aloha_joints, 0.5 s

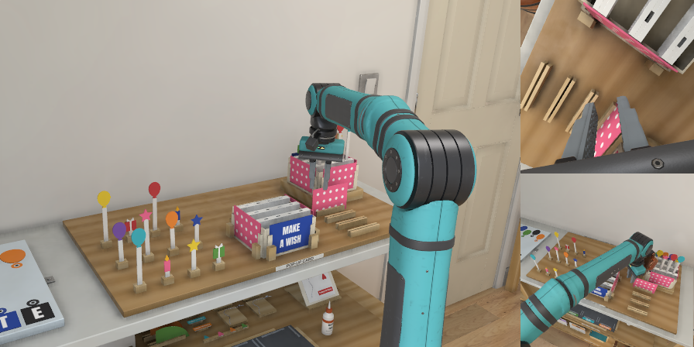R joints 46 -1 97 0 84 21, 472 -422 131, 0 0 -100, 92 39 0, 24. Base. Camera -136 785 654, 51 -78 -35, -83 -56 4
[0.800, -0.013, 1.699, 0.002, 1.458, 0.367, 0.22, 0.000, 0.000, 0.000]

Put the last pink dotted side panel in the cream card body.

[0.882, 0.092, 1.603, 0.002, 1.446, 1.033, 0.25, 0.000, 0.000, 0.000]
